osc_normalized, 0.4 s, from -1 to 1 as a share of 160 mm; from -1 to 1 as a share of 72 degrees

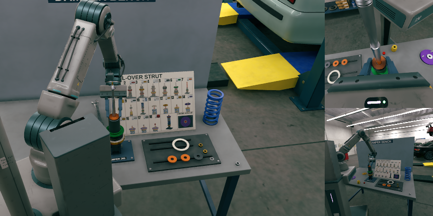R 231 -311 231, -61 37 -71, 52 85 0, 40. Base. Camera -647 177 1053, 60 -51 -62, -61 -79 6

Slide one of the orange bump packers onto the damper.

[0.000, 0.000, 0.000, 0.000, 0.000, 0.000, -0.01, 0.000, 0.000, 0.000]
